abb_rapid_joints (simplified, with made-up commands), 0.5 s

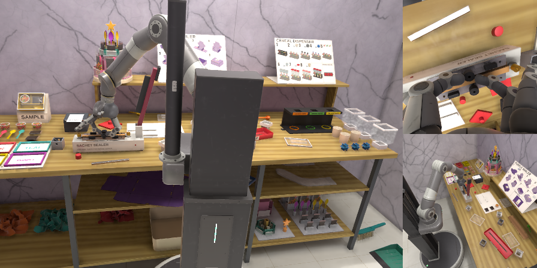R joints -47 39 7 96 -11 43 -40, 427 497 93, 3 16 -99, 16 97 16, 20, tips 0 -23 158, 30 120 161, 0 20 160, -30 123 159. Torso joints 734. Base. Camera -1008 149 739, 91 -8 -40, -6 -100 7
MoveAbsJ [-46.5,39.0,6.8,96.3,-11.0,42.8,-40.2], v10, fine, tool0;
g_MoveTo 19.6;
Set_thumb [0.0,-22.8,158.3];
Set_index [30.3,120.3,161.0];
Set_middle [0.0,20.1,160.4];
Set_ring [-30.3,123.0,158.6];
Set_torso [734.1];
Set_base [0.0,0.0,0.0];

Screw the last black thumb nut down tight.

MoveAbsJ [-54.2,38.3,-1.2,97.3,-7.9,41.1,-18.6], v80, fine, tool0;
g_MoveTo 1.7;
Set_thumb [0.0,-16.7,155.2];
Set_index [30.3,120.7,160.5];
Set_middle [0.0,8.1,155.5];
Set_ring [-30.3,120.0,160.6];
